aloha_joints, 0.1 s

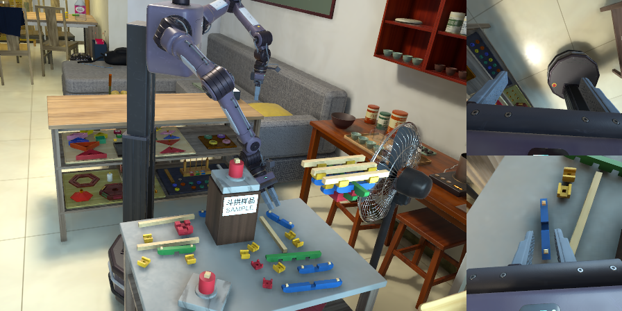R joints 66 40 -127 76 -20 -50 -24, 541 -360 61, 57 -42 -71, -58 -81 1, 30. L joints -46 120 25 118 -59 7 138, 398 332 289, 0 0 -100, 0 -100 0, 110. Torso joints 902. Base. Camera 472 -1723 854, -7 91 -41, 99 12 10
[-0.800, 2.088, 0.435, 2.059, -1.028, 0.118, 2.402, 1.00, 1.154, 0.696, -2.210, 1.333, -0.343, -0.880, -0.411, 0.27, 0.902, 0.000, 0.000, 0.000]

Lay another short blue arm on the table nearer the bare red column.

[-0.799, 2.087, 0.434, 2.061, -1.029, 0.117, 2.402, 1.00, 1.214, 0.839, -2.203, 1.534, -0.250, -0.892, -0.630, 0.28, 0.902, 0.000, 0.000, 0.000]
